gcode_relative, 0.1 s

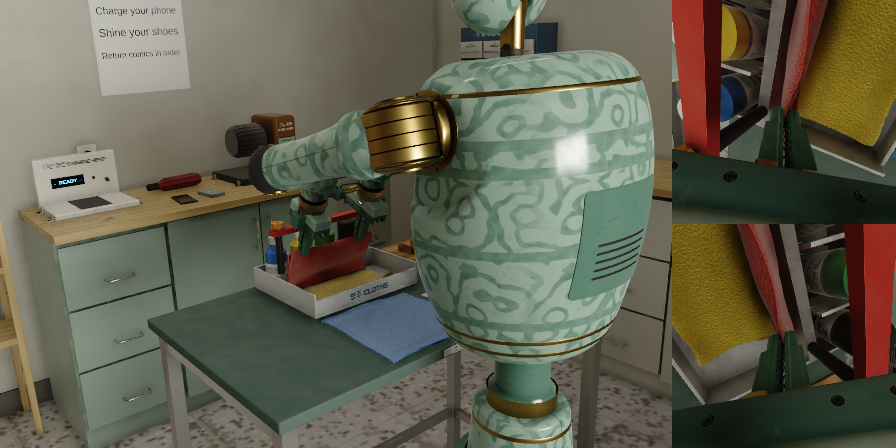R 603 -103 127, 38 0 -93, 93 0 38, 4. L 602 71 128, 38 0 -92, -92 1 -38, 4. Base. Camera -656 857 610, 79 -55 -27, -59 -81 -5

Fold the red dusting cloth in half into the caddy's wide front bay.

T1 G91 G1 X-2.4 Y0.3 Z-0.9 A-0.2 B0.5 C0.0 S0.0
T2 G91 G1 X-2.4 Y0.4 Z-1.4 A0.0 B0.4 C-0.1 S1.5
